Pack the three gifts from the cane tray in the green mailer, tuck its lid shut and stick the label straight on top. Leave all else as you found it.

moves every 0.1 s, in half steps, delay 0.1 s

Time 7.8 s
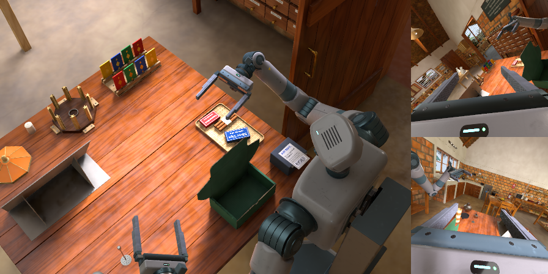C556 R487848518438507422422487561128e589900549 L444836404482509598583554510128e498901314

L503514576488518538500e445496537
L505516579487520542500e441494539
L506516585485522546500e435488540
L510518587484524550500e434486542
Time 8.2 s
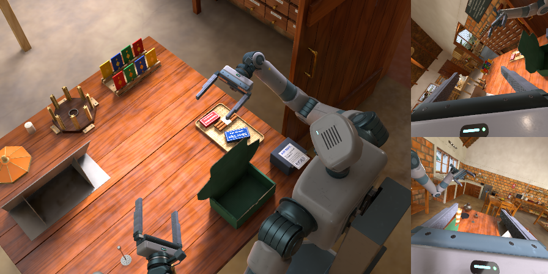C556 R487848518438507422422487561128e589900549 L443839417491513599569572497128e489901320

L514518591483526552500e433482543
L516520592484526555500e433478546
L520522593483528559500e433474546
L522524591484530562500e433470546
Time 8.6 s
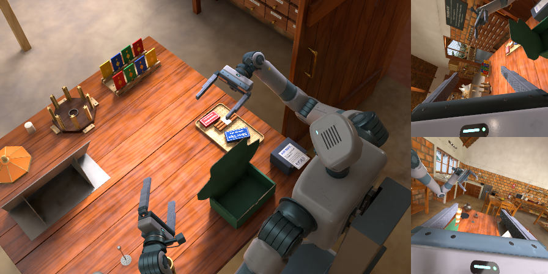C556 R487848518438507422422487561128e589900549 L445843432500522598542589480128e477898328

L524524588484530565500e435466544
L523526585484532565500
L525530579483532566500
L524532573483534566500
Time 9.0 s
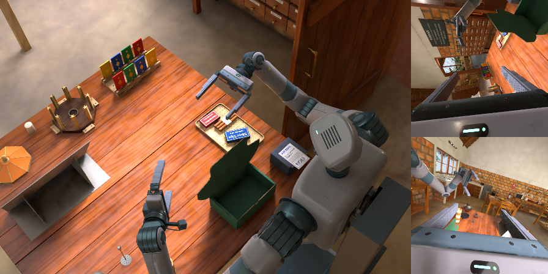C556 R487848518438507422422487561128e589900549 L448848448508533594502594467128e466892335

L523534568483534566500e444454539
L521536561483534566500e448452536
L518538554484534565500e453450533
L517538546484534565500e456450528
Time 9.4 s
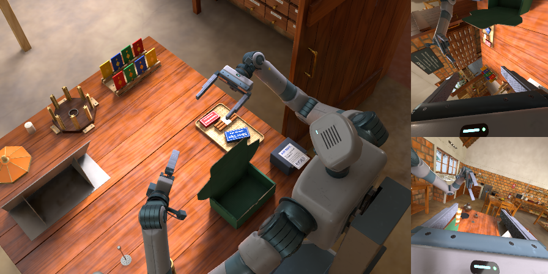C556 R487848518438507422422487561128e589900549 L451854460511547588459583461128e456884342

L512538538484534562500e460448526
L509538533483534559500e463452525
L504538525483532556500e467450523
L501538520483532552500e470454518
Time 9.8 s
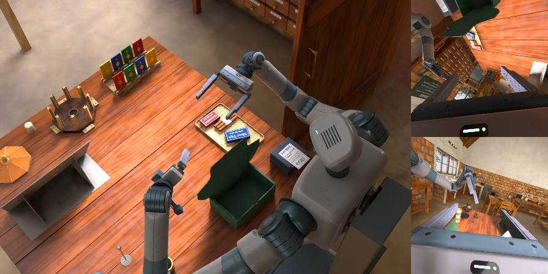C556 R487848518438507422422487561128e589900549 L453861467509559580425557466128e449876346

L498536513484530550500e475456514
L496534509485528546500e479458512
L494530505486526541500e481462509
L493528503486524537500e483464510
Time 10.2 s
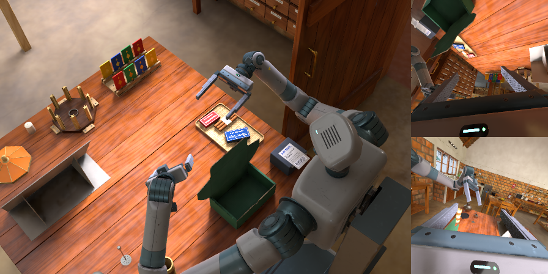C556 R487848518438507422422487561128e589900549 L452868469504568573407530477128e445868348

L492524501487520532500e485468511
L491522499488518528500e488476506
L492516497490516525500e491478506
L495514497491514520500e492482504
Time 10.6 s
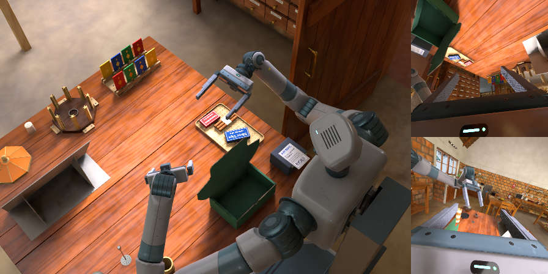C556 R487848518438507422422487561128e589900549 L450872469499574567401510488128e442862349

L497510498494510515500e494486505
L497506498495506511500e495490504
L498504499498504506500
hold
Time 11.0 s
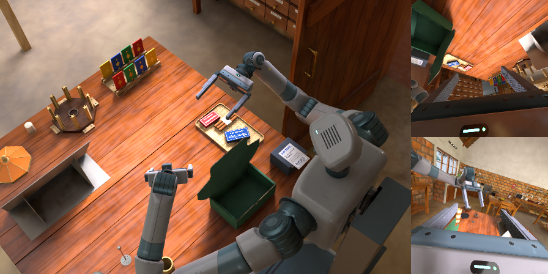C556 R487848518438507422422487561128e589900549 L449874469496576564400501493128e441859349

hold
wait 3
L506496499
hold
L506494499
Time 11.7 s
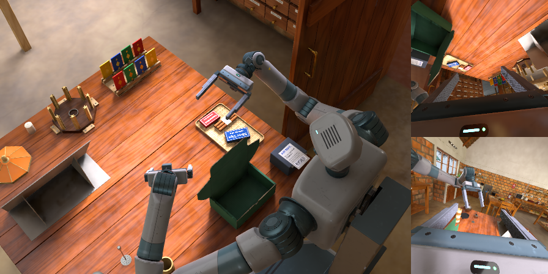C556 R487848518438507422422487561128e589900549 L449874469496576564400500494128e441859349

hold
hold
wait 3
R504494498497500500500
R507488497493498503500e502500501
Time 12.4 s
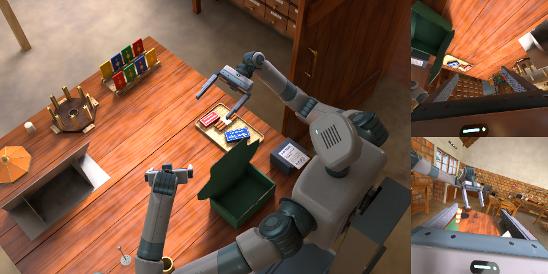C556 R487848518438507422422487561128e589900549 L449874469496576564400500494128e441858349

R509478494488498504500e506502502
R512470494482498505500e510502502
R517462493478498504500e513504502
R519456494472496505500e516504502
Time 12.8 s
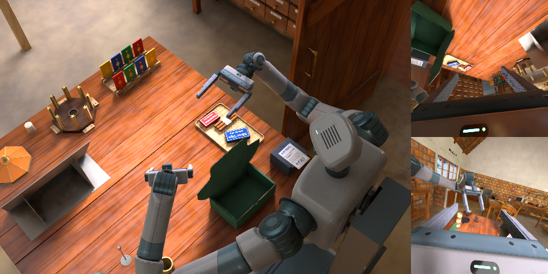C556 R488845517438500421422490561128e590900549 L449874469496576564400500494128e441858349

R522448496467496506500e520506502
R524442500461496507500e523506502
R527436507455496505500e527508500
R528430515451494504500e529508501
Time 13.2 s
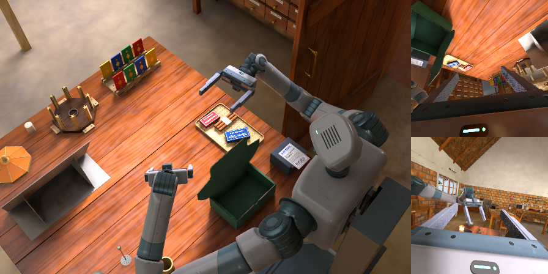C556 R491836516441483421420500560128e594901550 L449874469496576564400500494128e441858349

R530428523446494501500e532508500
R527430534440496499500e534508500
R523434548435496496500e539510500
R520440563430496492500e540510499
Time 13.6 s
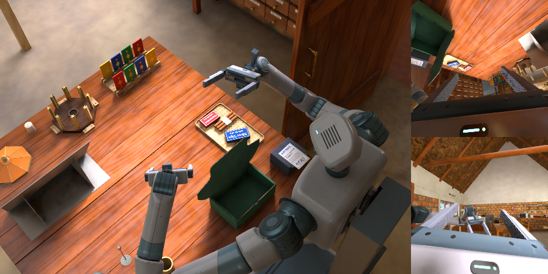C556 R496824521443458429419519555128e600902550 L449874469496576564400500494128e441858349

R513450575426496487500e542510500
R507464588422496482500e546508498 L503498500
R497480598418496477500e546508498
R490504605417496471500e547506496
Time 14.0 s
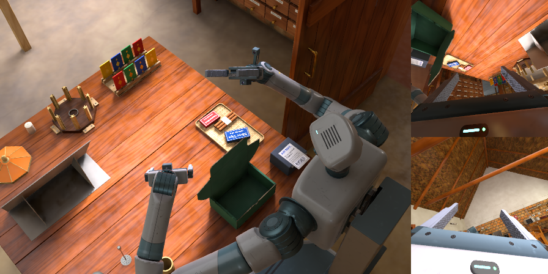C556 R497816534439437451421547538128e608903551 L449874469496576564400500494128e441859349

R480528608416496466500e548506497
R473554608416498460500e550504498
R466582601416496456500e550502498
R464610590417496451500e550502498
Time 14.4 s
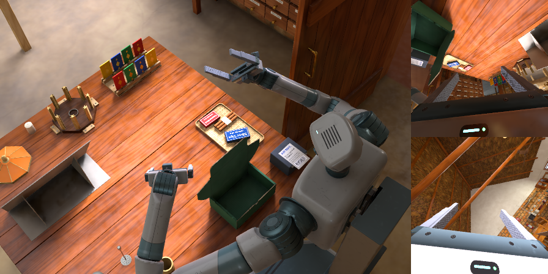C556 R493821553426435482433574505128e617904551 L449874469496576564400500494128e441858349

R465634574418494447500e551500497
R469658554418492443500e550498498
R477674536420492439500e550494498
R489688516423490436500e551488504
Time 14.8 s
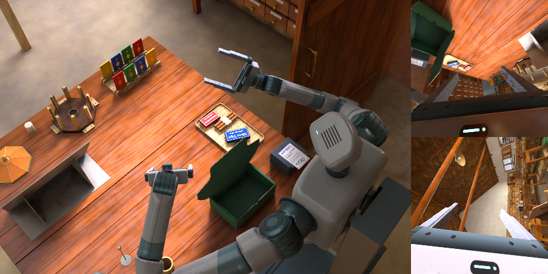C556 R487845565409459505460584463128e626904551 L449874469496576564400500494128e441859349

R505686513424492434500e551478511
R522676518427494434500e546470518
R538658519433498436500e541466522
R551642514439500437500e537466521
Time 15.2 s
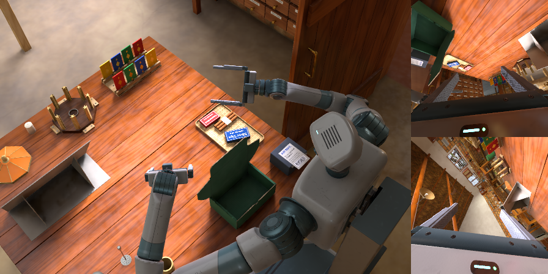C556 R487876568401500510492568427128e635901552 L449874469496576564400500494128e441859349

R560630501444502441500e531466519
R569616489447502443500e527468517
R573602483455500446500e523470516
R573584480460500452500e517474514
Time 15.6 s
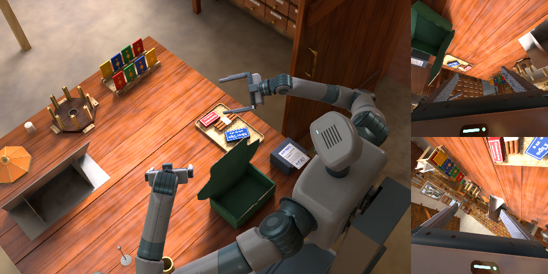C556 R497899569407537505510539408128e641896555 L449874469496576564400500494128e441858349

R569566482467498457500e511478515
R564550482472498460500e505482513
R559536483477498467500e502484511
R551528482482498470500e501488508
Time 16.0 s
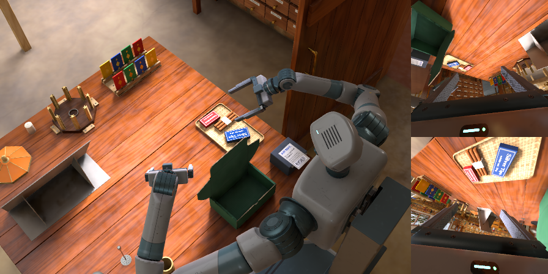C556 R509911566419559495518516403128e645892557 L449874469496576564400500494128e441859349

R546522483484498474500e500490507
R542518485486498478500e498492506
R534512487490498483500e499494504
R526508491492498487500e498496503
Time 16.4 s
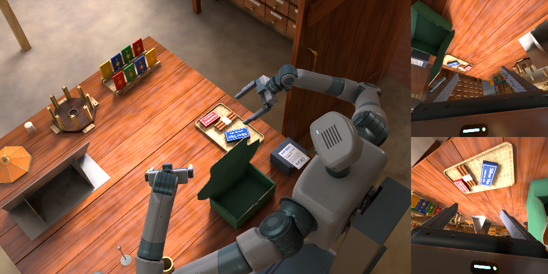C556 R517915563429569488520504402128e646890558 L449874469496576564400500494128e441858349

R516502494
R510500497
hold
hold
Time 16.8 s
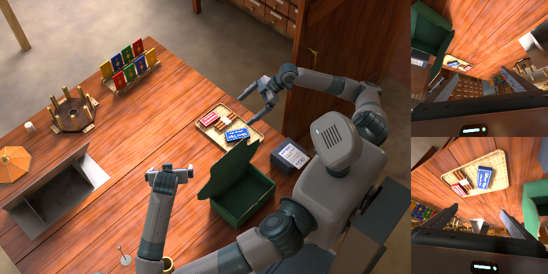C556 R519916562432572485521500402128e646889558 L449874469496576564400500494128e441858349

hold
hold
hold
R502496497
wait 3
R498544496500500500466
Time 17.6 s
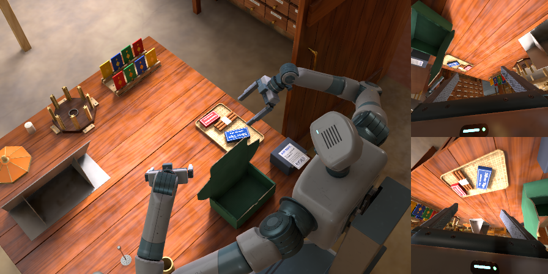C556 R520915562432572485521500402128e646889558 L449874469496576564400500494128e441858349

R493586493498500499460
R488616489498498499460
R487612491500498500485
R482600490
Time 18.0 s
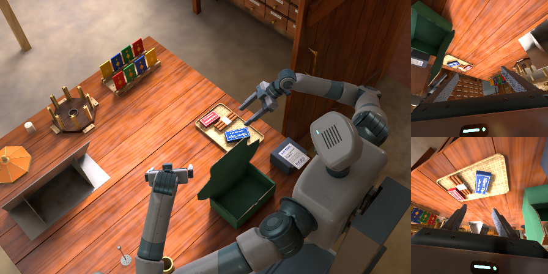C556 R518927561433572485522499402076e646894555 L449874469496576564400500494128e441858349

R480582491
R485554494
R492524497500502500500
hold
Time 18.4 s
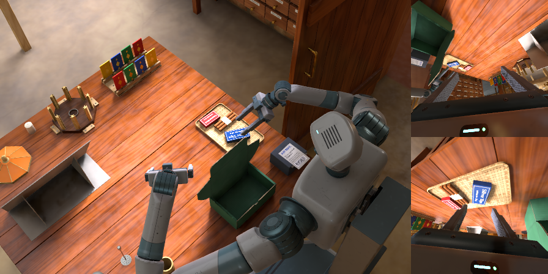C556 R515942560432572484523500403073e643900550 L449874469496576564400500494128e441858349

hold
hold
R497524498
R491548496
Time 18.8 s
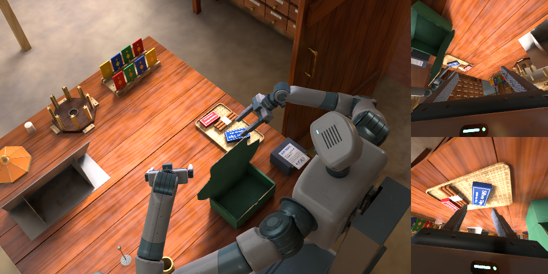C556 R515943560432572485522500402073e643901550 L449874469496576564400500494128e441858349

R491560496
R494550498
R498542499
R502536497500502500500
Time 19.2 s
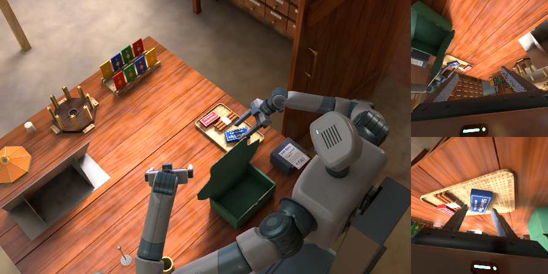C556 R513952560432572484522499402073e641904548 L449874469496576564400500494128e441858349

R502524497
hold
hold
R502500501500500500477
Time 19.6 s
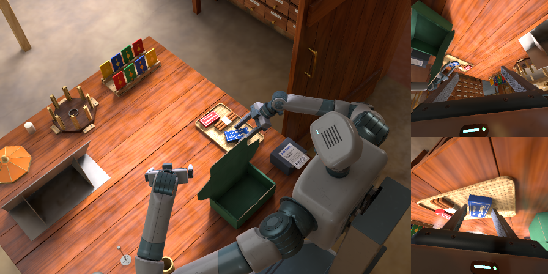C556 R513956559432572485521499402073e641906546 L449874469496576564400500494128e441858349

hold
R501498498
hold
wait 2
R504468498
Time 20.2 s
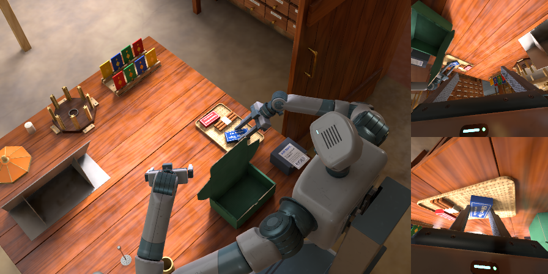C556 R513956559432572485521499402053e641906546 L449874469496576564400500494128e441858349

R510440492
R530418475501494498500
R553418452501488498500e549466517
R575424431501484498500
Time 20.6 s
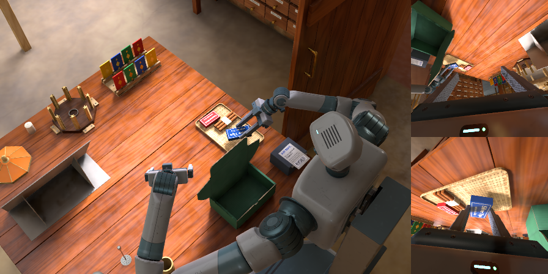C556 R516947557433573484522500403053e643903548 L449874469496576564400500494128e441858349

R586434416500482497500
R591448405500480497500
R592460401498478499500
R591472395498476499500
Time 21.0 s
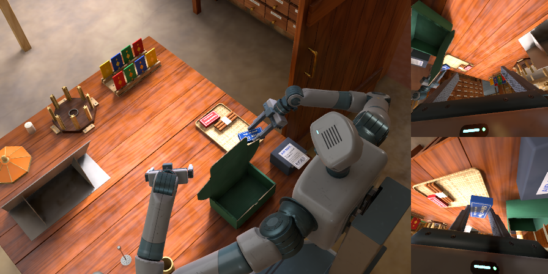C556 R530936544436574479532500405053e656895550 L449874469496576564400500494128e441859349

R589478391498476499500
R576482382500476500500e558468487
R559486375499476502500e537490482
R524490368497476500500
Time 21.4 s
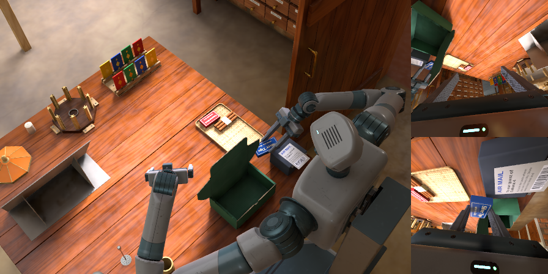C556 R544933525440574470544500410053e669887549 L449874469496576564400500494128e441859349

R493492368497476500500
R456494374497476500500
R434496382499478502500
R419498389499478502500
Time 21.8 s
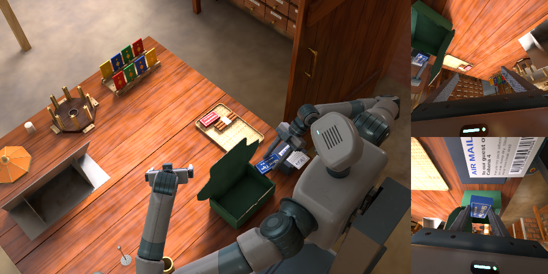C556 R542932503444573461556500417053e665895545 L449874469496576564400500494128e441859350

R414500393499480502500e359592464
R412500396499480502500e357582460
R417498403499482502500e364568461
R441498431499488502500
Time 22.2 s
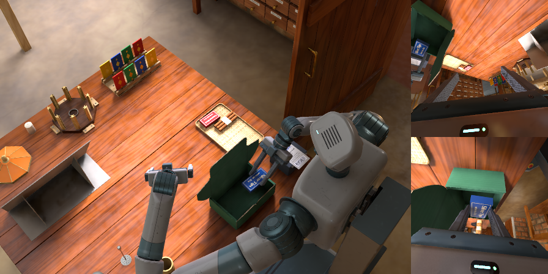C556 R527932485448572454566499425053e642911540 L449874469496576564400500494128e441858350

hold
hold
hold
R504498501
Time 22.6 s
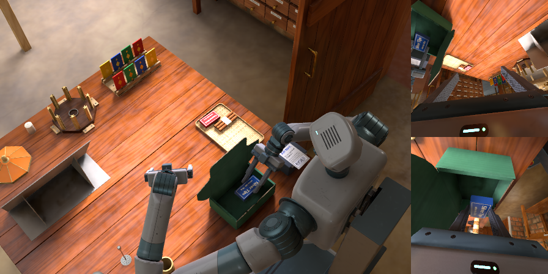C556 R521932478450572452569499427053e629916536 L449874469496576564400500494128e441859349

R503498500
hold
R500504497
R491530489
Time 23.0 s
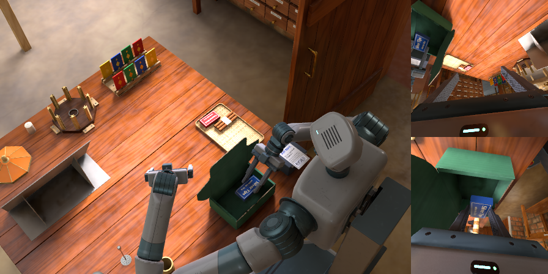C556 R522932478450572452569499427053e630916536 L449874469496576564400500494128e441859349

R481558479
R475580473500498500500
R474586472
R479580478
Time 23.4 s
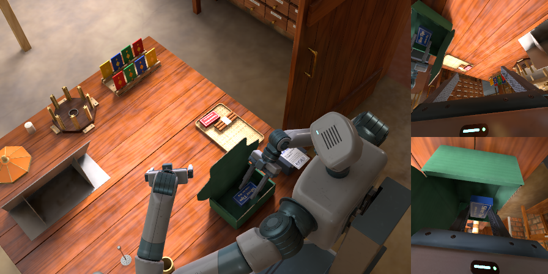C556 R518942475450572451569499428053e629919532 L449874469496576564400500494128e441859349

R486572485
R494556491
R498542496502500501516
R501524498
